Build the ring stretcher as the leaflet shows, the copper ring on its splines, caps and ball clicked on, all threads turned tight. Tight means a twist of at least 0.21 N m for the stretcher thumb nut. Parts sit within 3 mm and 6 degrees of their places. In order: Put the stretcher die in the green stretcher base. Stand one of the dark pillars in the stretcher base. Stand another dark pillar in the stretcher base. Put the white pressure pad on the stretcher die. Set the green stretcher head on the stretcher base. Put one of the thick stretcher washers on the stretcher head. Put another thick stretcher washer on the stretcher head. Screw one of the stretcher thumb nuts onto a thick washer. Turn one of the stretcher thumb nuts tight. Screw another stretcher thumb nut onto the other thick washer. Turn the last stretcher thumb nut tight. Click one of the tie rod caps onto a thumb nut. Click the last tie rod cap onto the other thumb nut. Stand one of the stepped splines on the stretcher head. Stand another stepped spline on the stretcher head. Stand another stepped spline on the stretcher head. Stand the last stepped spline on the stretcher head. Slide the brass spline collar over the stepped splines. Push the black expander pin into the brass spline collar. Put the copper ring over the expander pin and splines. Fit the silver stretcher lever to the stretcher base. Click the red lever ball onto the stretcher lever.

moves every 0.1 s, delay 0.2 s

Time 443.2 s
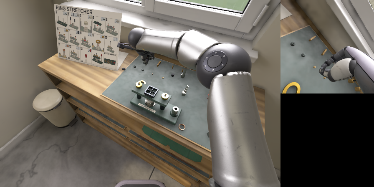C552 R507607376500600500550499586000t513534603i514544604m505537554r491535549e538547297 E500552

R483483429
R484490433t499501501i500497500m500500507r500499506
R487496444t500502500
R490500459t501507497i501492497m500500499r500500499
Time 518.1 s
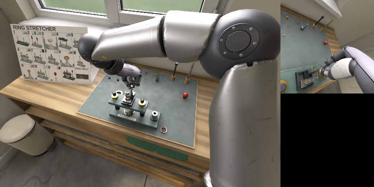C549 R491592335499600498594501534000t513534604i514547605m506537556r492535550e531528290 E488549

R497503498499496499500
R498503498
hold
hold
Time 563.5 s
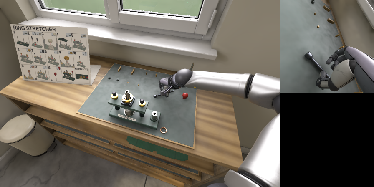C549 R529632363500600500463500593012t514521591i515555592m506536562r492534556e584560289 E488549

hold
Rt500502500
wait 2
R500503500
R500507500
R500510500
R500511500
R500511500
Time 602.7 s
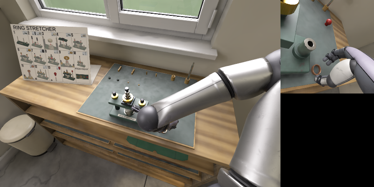C549 R524628311500600500585500553038t512514605i520564606m505564605r492534556e566543294 E488549

R498516500
R499511500
hold
hold
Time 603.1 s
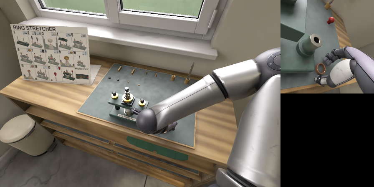C549 R524633311500600500585500553038t512514605i520564606m505564605r492534556e564544296 E488549

R499501499t500501500
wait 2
Rt500505500i500495500m500496500
R499500500t500511500i500489500m500489500
Rt501505499i499497499m500498499
Rt501510498i499494499m500496499r500500498
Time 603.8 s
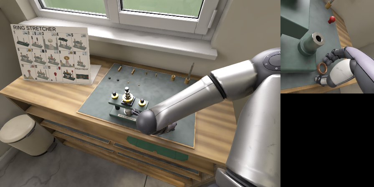C549 R524634311500600500585500553037t512514605i520564606m505564605r492534556e563545297 E488549

Rt501510498i499494499m500496499
Rm500495499r500500497
Ri500495499
Ri500495499r500500498
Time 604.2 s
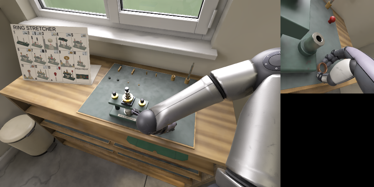C549 R524634312500600500585500553022t513523604i520558605m505557605r492534554e563545297 E488549

Rm500496499r500500498
R499499499t500507498r500500498
Rr500500498
hold
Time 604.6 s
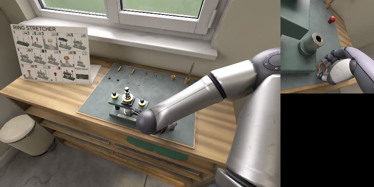C549 R524634312500600500585500553021t513523604i520557605m505556605r492534552e563545297 E488549

Rm500497499r500501498
R499497500
R499488500
R498477501t501507499r500501498
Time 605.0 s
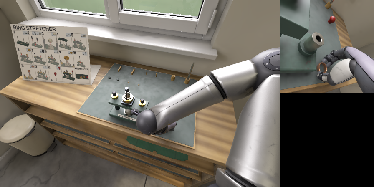C549 R524633311500600500585500553021t512523604i520557605m505556605r492534549e563545297 E488549

R494462502500498500500
R490450505500496500500
R483441508500493500500
R477438512500491500500
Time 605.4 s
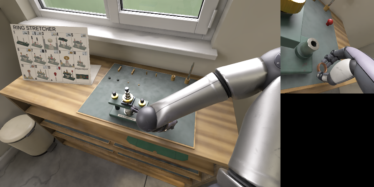C549 R523628312500600500585500553021t512523604i520557605m505556605r491535547e565542294 E488549

R470439516500488500500
R465443519500486500500
R460448521500484500500
R456453523500483500500
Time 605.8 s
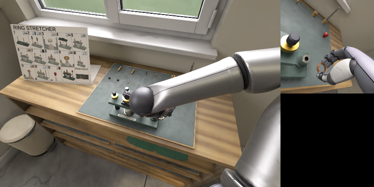C549 R517609315500600500580500560021t512523604i520557605m505556605r491536547e566535288 E488549

R453458525500481500500
R451463526500480500500t502508498r500501500
R453469526500481500500
R457476523501483500500
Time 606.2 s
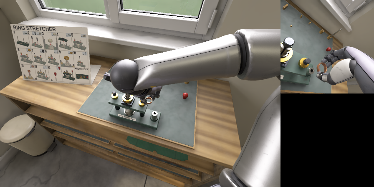C549 R505594323500600500568500574021t512523604i520557605m505556605r491536547e559530287 E488549

R465484519501486500500
R474491514501489500500
R483501508
R491508504
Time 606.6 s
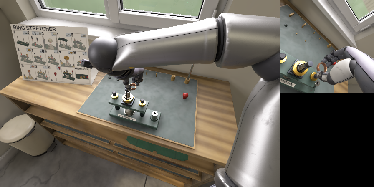C549 R491585330500600500552500585021t513523604i520557605m505556605r491536547e551529289 E488549

R496509501
hold
R500503499
hold
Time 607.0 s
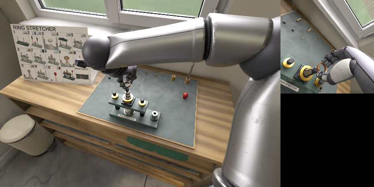C549 R487587333501600500547500588021t513523604i520557605m505556605r491536547e548530290 E488549

hold
hold
R499500499500500501500
R498503499
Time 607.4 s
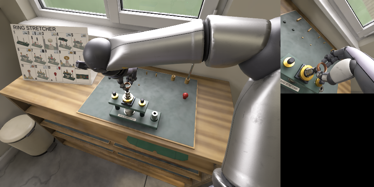C549 R487588333500600500547500588021t513523604i520557605m505556605r491536547e548530291 E488549

R498510498
R499518499e500507507
R499523499
R500525499
R499521499
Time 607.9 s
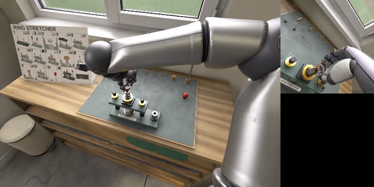C549 R487590333500600500547500588021t513523604i520557605m505556605r491536547e548531292 E488549

R499516499
R499510499
hold
hold
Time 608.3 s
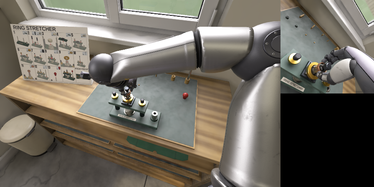C549 R487597332500600500547500588021t513523604i520557605m505556605r491536547e547533294 E488549

hold
hold
R500503499t500504499i499497499m500499499
R500506499501500500500t501500500i500499500m500499500
R500507499t500498500i500502500m500502500
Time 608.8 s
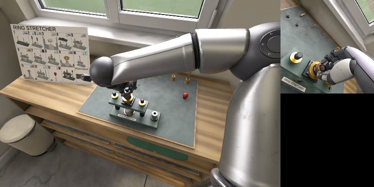C549 R487599332500600500547500588021t513523604i520557605m505556605r491536547e547534294 E488549

R499506499t500497500i500503500m500503500
Rt500497500i500504500m500504500
R499499500t500494500i500505500m500506500r500499502
R500489500i500504500r500499504
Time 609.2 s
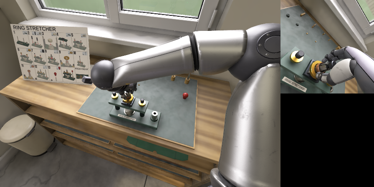C549 R487601332499600501547500588027t513520604i520560605m505559605r491536547e546534295 E488549

R500477500t499496500r500499504
R500466499r500499505
R499460499r500499504
R500465500t500499500r500499504
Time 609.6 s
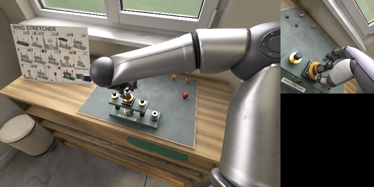C549 R487597333500600501547499588036t513516604i520564605m505564605r492535551e547533294 E488549

R502473501
R509484506500502500500
R518493511500504500500
R530499520500506500500
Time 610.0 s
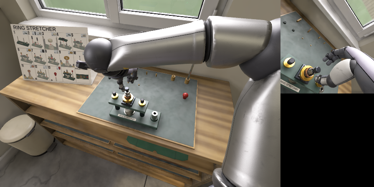C549 R487587333499600501547500588037t513515604i520564605m505564605r492534555e548531291 E488549

R540502527500508500500
R548504533500509500500
R553506536500510500500
R556507537500511499500
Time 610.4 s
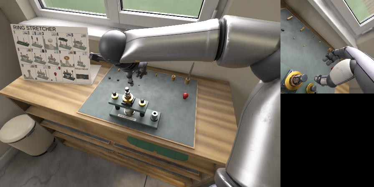C549 R497586339499600501553500585037t513515604i520564605m505564605r492534555e554532290 E488549

R558508538500511499500
R558508539500511499500
R558508539500511500500
R558508539500511500500
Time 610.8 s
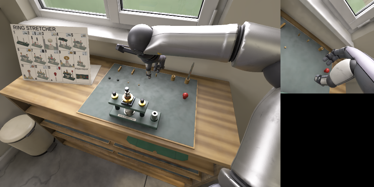C549 R514588351499600500562500578037t513515604i520564605m505564605r492534555e562536290 E488549

R558508538500511499500
R558508538500511499500
R558508538501512499500
R558508539501512499500
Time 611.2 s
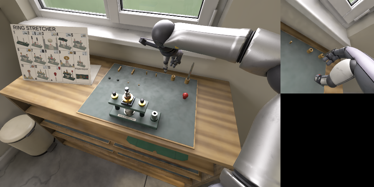C549 R533591363499600500571501570037t513515604i520564605m505564605r492534555e568541291 E488549

R557509538501511500500
R554509536500510499500
R550509533500509499500
R541508527500508499500
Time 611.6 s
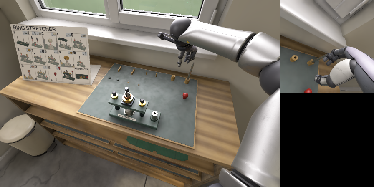C549 R551594376499600500580501561037t513515604i520564605m505564605r492534555e569545294 E488549

R530507520501506500500
R518504512501504500500
hold
hold
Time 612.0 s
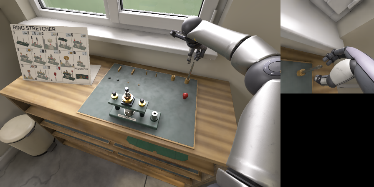C549 R564597384500600499584501554037t513515604i520564605m505564605r492534555e566550298 E488549

hold
hold
R501508498t500504500i500495500m500497500
R502516497t500505500m500496500
R502521497t500505500i500495500m500496500
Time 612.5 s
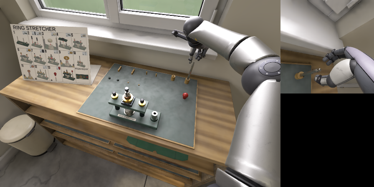C549 R566597385500600500585500553037t513515604i520564605m505564605r492534555e566551299 E488549

R501520498t500504500i500494500m500496500
R500516499t500504500i500494500m500496500
R500511499t500504500i500494500m500496500
R499506499t500504500i500494500m500496500
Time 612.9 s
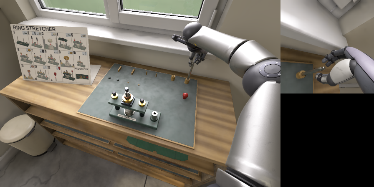C549 R566603385500600500585500553027t513520604i520558605m505559605r492534555e567553299 E488549

Rt500504500i500494500m500496500
Rt500504500i500494500m500496500
Rt500505500i500494500m500496500
Rt500505500i499494500m500496500
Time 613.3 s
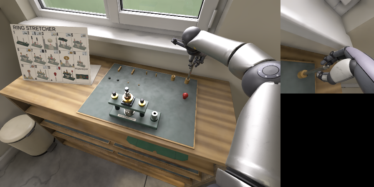C549 R567606385500600500585500553016t513524605i520550606m505554605r492534555e568554299 E488549

Rt500505500i499495499m500496500
Rt500505500m500496500
Rt500505500m500496500
Rt500502499m501500500
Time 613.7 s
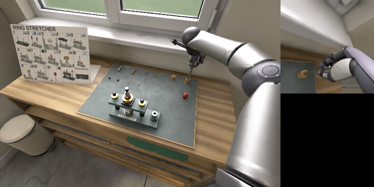C549 R566606385500600500585500553005t513529605i520544606m505550605r492534555e568554299 E488549

Rt500506497i500497499m500498498r500500499
Rr500500497
R499497499t500506498i499497499m500496498
R499488499t500504499i499499500m500496499
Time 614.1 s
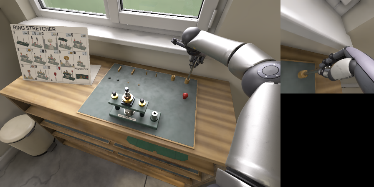C549 R566606385500600500585500553002t513531605i520542605m506549605r492534555e568554299 E488549

R499478499r500500498
R499469499
R499467498i500499500r500501498
R497472495t500505499
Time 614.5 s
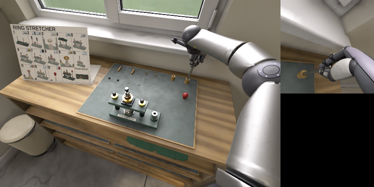C549 R566604385500600500585500553001t513532604i519541605m505549605r492534552e567553299 E488549

R492480490500499500500t500506499m500495498
R484486481500497500500t500507498i500498499r500500499
R477489471500495500500m499494498r500500498
R468490460500494500500e522489479
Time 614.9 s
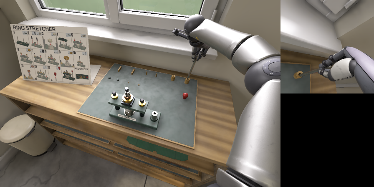C549 R566595384500600500585500553001t513532604i520541605m505549605r492535550e567550298 E488549

R461490453500493500500m499494497r500501499
R457490448500492500500
R455490445500491500500
R454490444500491500500
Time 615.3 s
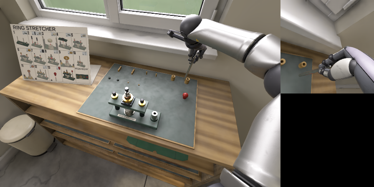C549 R557592374500600500582500558000t513533604i520540605m505549606r492535548e572546292 E488549

R454491444499491500500
R454492444499491500500
R454492444499491500500
R453492444499491500500
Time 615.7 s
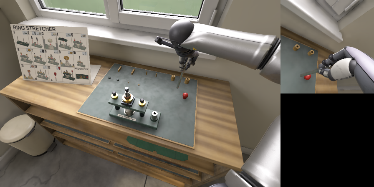C549 R543589357500600501576500565000t513532604i520540605m505548605r492536548e577543285 E488549

R453493445499491500500
R455494446499492500500
R458495450499492500500
R465496458499494500500
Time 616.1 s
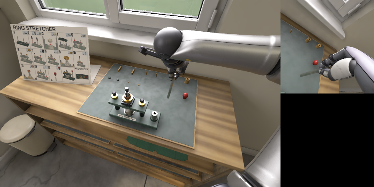C549 R529587340500600500569500573000t513532604i520540605m505548605r492536548e576538282 E488549

R473499467499495500500
R482503478
R489507487500498500500
R494507494
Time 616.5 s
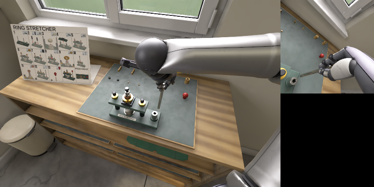C549 R517586327500600500563500578000t513532604i520540605m505548605r492536548e573534281 E488549

hold
hold
hold
hold
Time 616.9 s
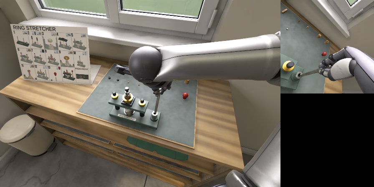C549 R515588323500600500562500579000t513532604i520540605m505548605r492536548e571533281 E488549

R498500500
R498501501
R498502501t499506498i499498499
R498502500
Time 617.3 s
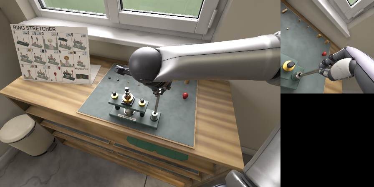C549 R514588323500600500562500579000t513532604i520540605m505548605r492536548e571533281 E488549

R498504499
R499505499
R499506499
R499506499
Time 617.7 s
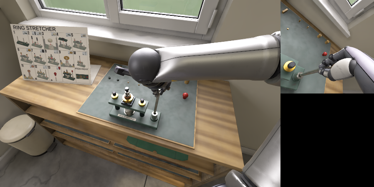C549 R514589324500600500562500579000t513532604i520540604m505548605r492536548e571533282 E488549

hold
R499502500
hold
hold
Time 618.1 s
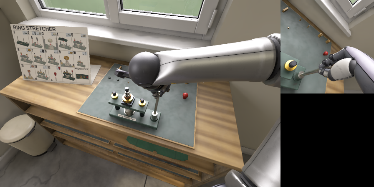C549 R514591324500600500562500579000t513532604i520540604m505548605r492536548e570533282 E488549

hold
R498505499
R496510498
R496515498
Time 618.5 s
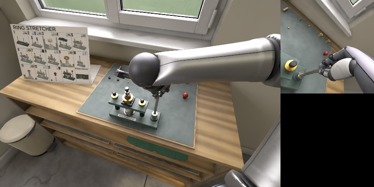C549 R514592324500600500562500579000t513532604i520540604m505548605r492536548e570534283 E488549

R497516499
R498512499
R499507499
hold
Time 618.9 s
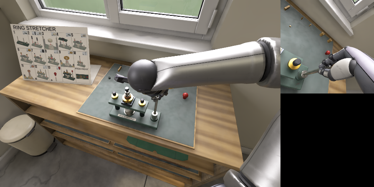C549 R513596324500600500562500579000t513532604i520540604m505548605r492536548e569534284 E488549

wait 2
R499500500500499500500t499504499m500496498
Rt500501500i500499500m500499500
R499500500500498500500t500499500i500501500m500501500
R499500499500498500500t500498500i500503500m500502500
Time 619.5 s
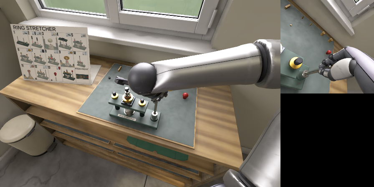C549 R513598324500600500561500579000t513532604i520540604m505548605r492536548e569534285 E488549

R499499499500497500500t500497500i501505501m500503500
R500498500t500496500i501505500m500504500
R501489501500498500500t500489500i501517501m500512500r500499503
R502480502t500485500i500517500m500516500r500498505
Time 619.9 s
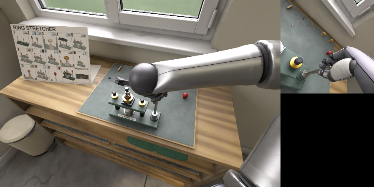C549 R513598324500600500560500580005t513529605i520543605m505551605r492536548e570535284 E488549

R507473506500499500500t500487500i500518501m500511500r500498505
R513473510500499500500i499511500m501505500r500499504e515504492
R522479517500498500500
R529487523500497500500
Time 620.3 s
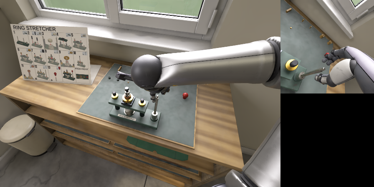C549 R515592325500600500558500581036t513515605i520562606m505565605r492534553e572534283 E488549

R538499530500496499500r500500501
R545509535500496499500
R548520538500496500500
R549528538500496500500
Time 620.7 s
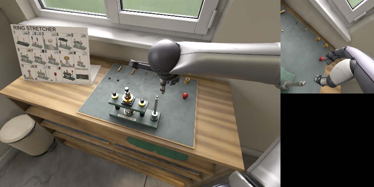C549 R524589332500600500556500583040t513513605i520566605m506565605r492534555e579539280 E488549

R548535537500496500500
R546540535501496499500
R543545533501496499500
R540548531501496499500
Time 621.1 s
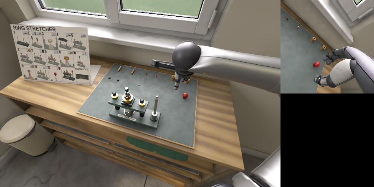C549 R540597344499600499552501586040t513513605i520566605m506565605r492534555e588549278 E488549

R534550526501497500500
R528549521501497500500
R519544514
R511535508
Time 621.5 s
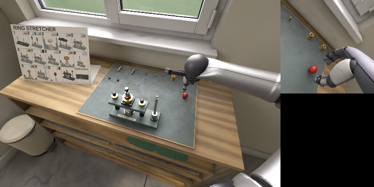C549 R552612354500600500548500587040t513513605i520566605m506565605r492534555e592557278 E488549

R505522504
R501511501
hold
R499501499
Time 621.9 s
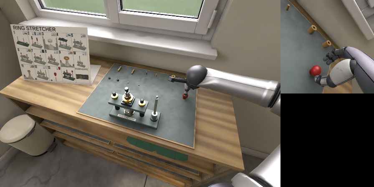C549 R556623357500600500547500588040t513513605i520566605m506565605r492534555e593561279 E488549

hold
hold
R500507499t500505500i500496500m500496500
R501514499i500495500m500495500
R501517499t500505500i500495500m500495500
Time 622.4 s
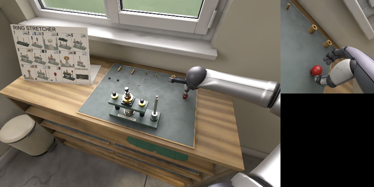C549 R556624357500600500547500588040t513513605i520566605m506565605r492534555e593562279 E488549

R500514499t500505500i500495500m500495500e501508502
Rt500505500i500495500m500495500e501506501
R499504499t500505500i500495500m500495500
Rt500505500i500495500m500495500
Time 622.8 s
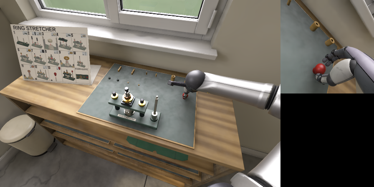C549 R557628357500600500547500588029t513519605i520560605m506560605r492534555e593563280 E488549

Rt500500499i500499500m500497500
Rt500504499i500498499m500498499
Rt501508498i499497499m500497498r500500498
hold
